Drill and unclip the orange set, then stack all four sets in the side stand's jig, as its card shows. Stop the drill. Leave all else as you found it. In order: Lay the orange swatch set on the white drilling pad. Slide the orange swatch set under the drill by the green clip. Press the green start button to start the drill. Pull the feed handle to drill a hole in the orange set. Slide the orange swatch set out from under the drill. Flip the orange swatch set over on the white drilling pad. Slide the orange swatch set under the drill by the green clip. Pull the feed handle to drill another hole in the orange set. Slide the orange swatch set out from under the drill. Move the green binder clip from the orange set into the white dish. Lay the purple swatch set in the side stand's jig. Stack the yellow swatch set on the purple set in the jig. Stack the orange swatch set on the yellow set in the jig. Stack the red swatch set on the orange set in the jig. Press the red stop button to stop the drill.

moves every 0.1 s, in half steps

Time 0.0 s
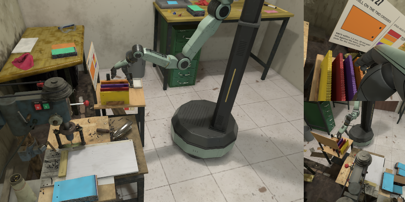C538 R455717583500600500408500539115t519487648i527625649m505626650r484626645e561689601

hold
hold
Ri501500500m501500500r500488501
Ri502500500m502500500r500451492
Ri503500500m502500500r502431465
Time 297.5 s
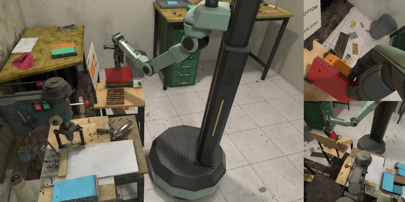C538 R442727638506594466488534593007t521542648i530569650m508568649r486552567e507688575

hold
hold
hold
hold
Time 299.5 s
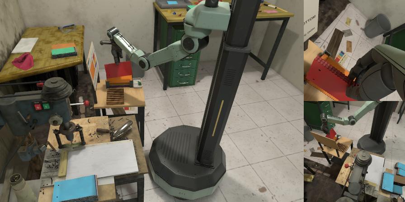C538 R441717641517593467492535593008t520542649i530569650m509569649r486552567e501679579

hold
hold
hold
hold
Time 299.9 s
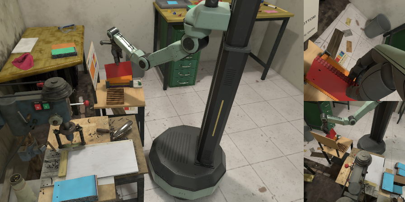C538 R441717641517593467492535593008t520542649i530569650m509569649r486552567e501679579

hold
hold
hold
hold
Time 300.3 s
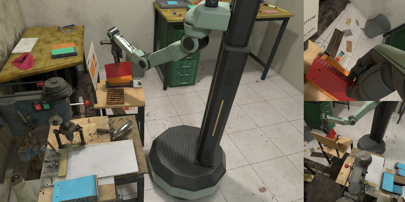C538 R441717641517593467492535593008t520542649i530569650m509569649r486552567e501679579

hold
hold
hold
R500510500497500502500
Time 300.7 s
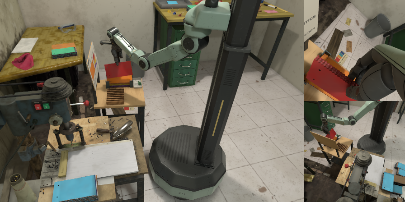C538 R441717641516593467492535593008t520542649i530569650m509569649r486552567e501679579

R500520500494500505500
R501524502
R500520500498500501500
R496518498
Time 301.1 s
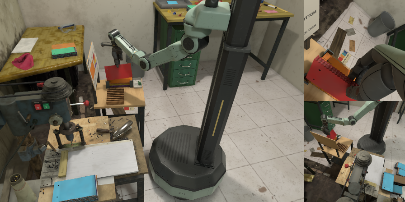C538 R441722641515592464491537592008t520542649i530569650m509569649r486552567e502680579

R493514498500500503500
R499510498499500506500
R506508501499500508500
R511510501500500513500
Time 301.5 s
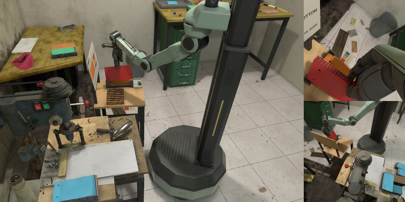C538 R441725640510593464489537592008t520542649i530569650m509569649r486552567e504683578

R514512499498500514500
R514514492
R509514488500500503500
R504510489
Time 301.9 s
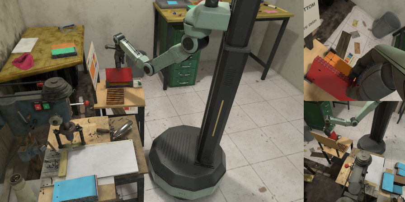C538 R443728639505593464487537592008t520542649i530569650m509568649r486552567e509688576

R504506492
hold
R500500497t500520492i499492497m499488494
hold
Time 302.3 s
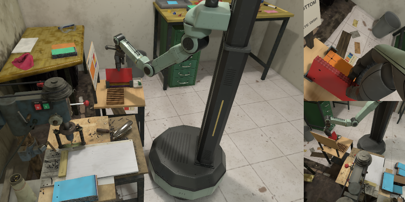C538 R443728638505593464487537592008t520542649i531569649m509568649r486552567e509689575

hold
R500500500
hold
hold
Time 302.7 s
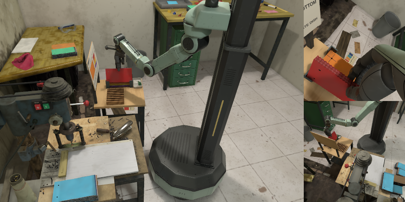C538 R443729638505593464487537592008t520541648i531569649m509568649r486552567e509689575

hold
hold
hold
hold
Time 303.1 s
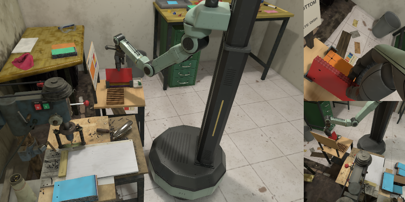C538 R443729638505593464487537592008t520541648i531569649m509568649r486552567e509689575

hold
hold
hold
Rt500512497i499496499m499494497
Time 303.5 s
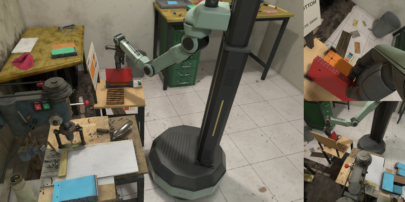C538 R443729638505593464487537592008t520541648i531569649m509568649r486552567e509689575

Rt500501500i500499500m500499500
Rt500499500i500501500m500501500
hold
Rt500500499i500501500m500501500
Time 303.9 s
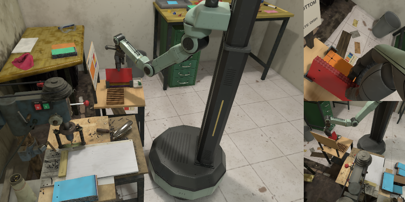C538 R443728638505593464487537592012t520539649i531570650m509569649r486552567e509689575

Ri500501500m500501500
Rt500497500i500505500m500505500
Rt500492500i500510500m500511500r500498505
Rt500490500i500512500m500513500r500499506
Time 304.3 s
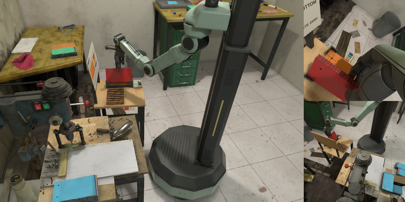C538 R443729638505593464487537592025t520533649i531578650m509578649r487550570e509689575

Rt500489500i500511500m499512501r500499506
Rt500490500i500510500m499510501r500499506
Rt500490500i500510500m500510500r500499505
Rt500489500i500511500m500510500r500499504
